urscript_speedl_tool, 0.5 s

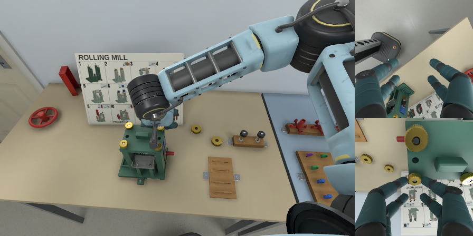R -50 434 334, 2 90 44, -100 0 5, 22, tips 19 -18 131, 19 20 131, -19 20 130, -19 -19 131. L -460 359 85, 1 100 0, -72 1 70, 56, tips 19 36 131, 19 -36 131, -19 -36 131, -19 36 131. Base. Camera 1487, 0 78 62, 100 0 0

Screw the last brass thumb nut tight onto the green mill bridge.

speedl(in_tool([0.000, 0.002, 0.000, 0.00, -0.01, -0.01]), a=5) # right
rq_move(255) # right
set_thumb([0.000, 0.027, -0.013]) # right
set_index([0.000, -0.038, -0.022]) # right
set_middle([0.000, -0.042, -0.023]) # right
set_ring([0.000, 0.043, -0.023]) # right
speedl(in_tool([0.000, 0.001, 0.000, 0.00, 0.00, 0.00]), a=5) # left
rq_move(126) # left
set_thumb([0.000, 0.000, 0.000]) # left
set_index([0.000, 0.000, 0.000]) # left
set_middle([0.000, 0.000, 0.000]) # left
set_ring([0.000, 0.000, 0.000]) # left
set_base([0.000, 0.000, 0.000])
